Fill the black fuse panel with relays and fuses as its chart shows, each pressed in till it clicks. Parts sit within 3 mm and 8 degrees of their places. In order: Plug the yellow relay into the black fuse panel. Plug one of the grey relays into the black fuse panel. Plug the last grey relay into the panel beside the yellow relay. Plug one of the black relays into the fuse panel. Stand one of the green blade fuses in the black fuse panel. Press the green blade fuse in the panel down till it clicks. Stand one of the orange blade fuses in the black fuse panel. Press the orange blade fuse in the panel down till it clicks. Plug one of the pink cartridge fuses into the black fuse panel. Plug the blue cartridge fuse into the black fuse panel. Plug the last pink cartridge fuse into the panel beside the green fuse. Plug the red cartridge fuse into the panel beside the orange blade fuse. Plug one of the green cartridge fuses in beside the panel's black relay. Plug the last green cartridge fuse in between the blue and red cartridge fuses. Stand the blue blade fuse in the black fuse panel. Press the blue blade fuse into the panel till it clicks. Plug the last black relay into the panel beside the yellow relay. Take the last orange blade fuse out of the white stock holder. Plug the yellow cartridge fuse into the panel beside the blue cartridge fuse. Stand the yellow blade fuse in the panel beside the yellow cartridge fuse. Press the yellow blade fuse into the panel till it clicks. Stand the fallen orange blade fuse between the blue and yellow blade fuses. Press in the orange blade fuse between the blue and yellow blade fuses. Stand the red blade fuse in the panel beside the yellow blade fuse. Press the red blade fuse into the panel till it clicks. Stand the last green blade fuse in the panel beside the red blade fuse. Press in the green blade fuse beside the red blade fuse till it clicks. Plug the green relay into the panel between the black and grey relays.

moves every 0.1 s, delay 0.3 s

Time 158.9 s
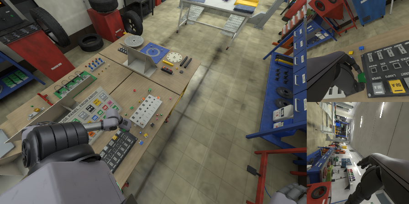C560 R626623217595530497519448584096t515488623i526605624m505606625r484606622l460602603e550622119 L441706304467594502407467518014t515475624i522437626m505455563r488457555l472460550e371617275

L499502508504481500500
L500501507504481500500
L499501507504481500500
L498502508504481500500
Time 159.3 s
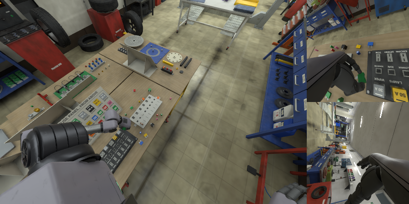C560 R626623217595530497519448584096t515488623i526605624m505606625r484606622l460602603e550622119 L441706307466594496407465490014t515475624i522437626m505455563r488457555l472460550e371619271

L498502508504481500500
L498502508504481500500
L498502507504480500500
L497502507504481500500
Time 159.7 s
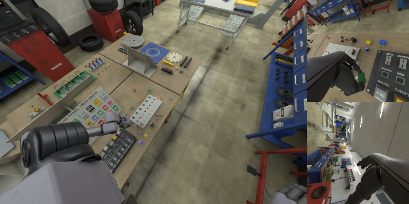C560 R626623217595530497519448584096t515488623i526605624m505606625r484606622l460602603e550622119 L440707310468594492413467463014t515475624i522437626m505455563r488457555l472460550e372620266

L498502507504481499500
L498502508504481499500
L497502507504481499500
L496502507504481500500
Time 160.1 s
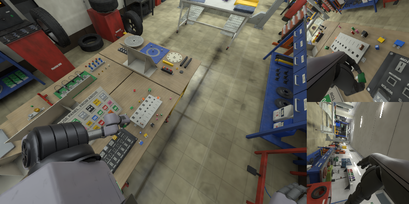C560 R626623217595530497519449584096t515488623i526605624m505606625r484606622l460602603e550622119 L439708313471595488427470438014t515475624i522437626m505455563r488457555l472460550e374623262

L496503507504481500500
L497503507504482499500
L497503507505481499500
L497503506505481499500
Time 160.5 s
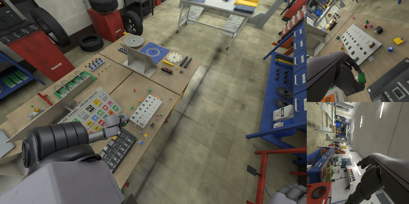C560 R626623217595530497519448584096t515488623i526605624m505606625r484606622l460602603e550622119 L438709316476596485448474419014t515475624i522437626m505455563r488457555l472460550e376626258

L497504506505481499500
L496503506505481498500
L496504506504481498500
L496504506504481499500
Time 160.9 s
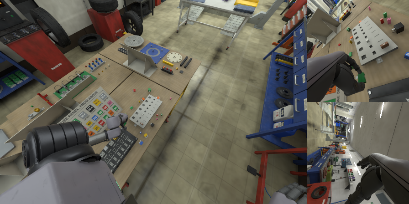C560 R626623217595530497519448584096t515488623i526605624m505606625r484606622l460602603e550622119 L437710319482597486471481406014t515475624i522437626m505455563r488457555l472460550e380629254

L497505506505481499500
L496505505505481499500
L496506505505482498500
L497506505505482498500
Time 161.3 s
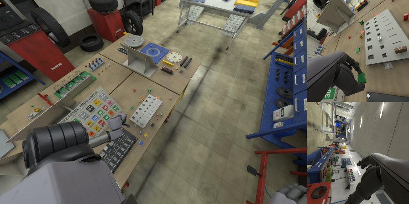C560 R626623217595530497519449584096t515488623i526605624m505606625r484606622l460602603e550622119 L436711321487598487495486401014t515475624i522437626m505455563r488457555l472460550e384632252

L496508504505481499500
L497509505506481499500
L497510505506482499500
L497512504505483498500
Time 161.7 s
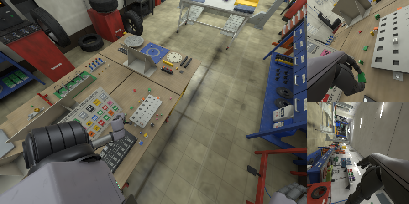C560 R626623217595530497519448584096t515488623i526605624m505606625r484606622l460602603e550622119 L435714324494599492525494403014t515475624i522437626m505455563r488457555l472460550e388636250

L497514503504484498500
L498516502503489499500
L499517501
L499515500
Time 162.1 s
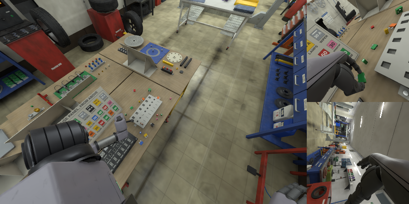C560 R626623217595530497519448584096t515488623i526605624m505606625r484606622l460602603e550622119 L433718326497600498550500413014t515475624i522437626m505455563r488457555l472460550e394640250

L500512500
hold
L500502499500499500500
hold
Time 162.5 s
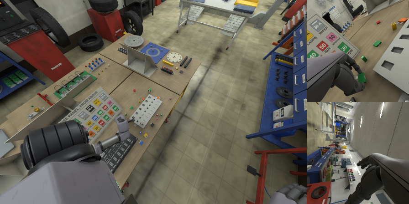C560 R626623217595530497519449584096t515488623i526605624m505606625r484606622l460602603e550622119 L433725327498600501558502418014t515475624i522437626m505455563r488457555l472460550e399643250

hold
hold
hold
hold
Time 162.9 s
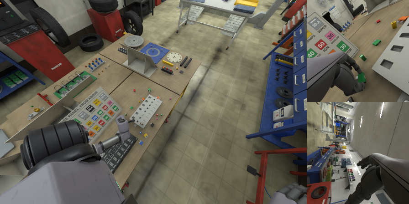C560 R626623217595530497519448584096t515488623i526605624m505606625r484606622l460602603e550622119 L433726327498600501559502419015t514475624i522436626m505455563r488457555l472460550e400643250

Lt501493499i499508498
Lt500501500i500501500
Li500499500
hold
Lt500501500i500499500
hold
Lt500506500i500495500m500500501r500500501
Lt501508500i501491499m500501505r500502505l500501504
L500501500t501508500i501490499m500502507r500501505l500501505
Lt501507500i501496500m500501507r500501505l500501504
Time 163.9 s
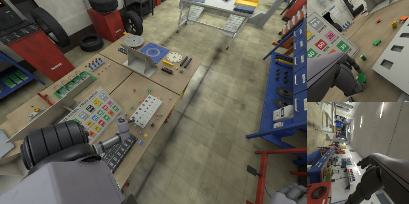C560 R626623217595530497519448584096t515488623i526605624m505606625r484606622l460602603e550622119 L433727327498600501559502419017t514476624i522434626m505455563r488457555l472460550e400643250

Lm500500506r500501505l500501504
Li500502500r500501505l500501504
Ll500501503
L500500500t500501501i500501500m500500501l500501502
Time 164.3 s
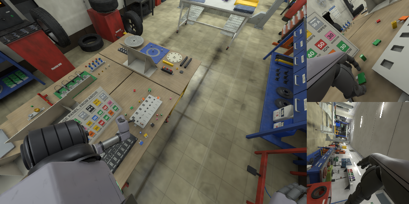C560 R626623217595530497519448584096t515488623i526605624m505606625r484606622l460602603e550622119 L433727327498600501559502419028t515484624i523425625m505457571r488459561l473461555e400643250

L500494500
L500484499
L501478500499501503500t500497500
L502479501498501508500t500496500
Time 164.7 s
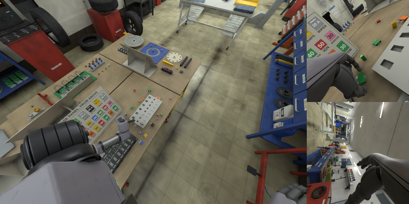C560 R626623217595530497519448584096t515488623i526605624m505606625r484606622l460602603e550622119 L433726327498600501559502419029t515485624i523427625m505456574r489459565l473462559e400643250

L504485502496501512500t500496500
L504492502494501514500
L504496502493501516500t500498500
L504498501494501516500
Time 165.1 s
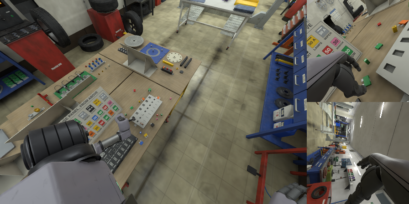C560 R626623217595530497519448584096t515488623i526605624m505606625r484606622l460602603e550622119 L433719327493600499558504418027t515483625i523427626m505456574r489459565l473462559e399643250

L504498501494501516500
L503498501493501517500
L504498502492500517500
L504499502493500516500
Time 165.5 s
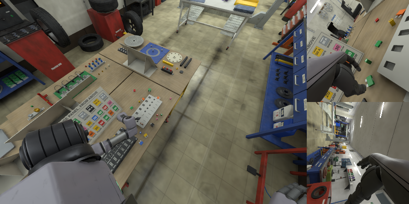C560 R626623217595530497519448584096t515488623i526605624m505606625r484606622l460602603e550622119 L434716327469595490555509417024t515480625i523427626m505456574r489459565l473462559e408648252

L504498501493501515500
L503498500493501515500
L503498501494501513500
L503499501495500509500
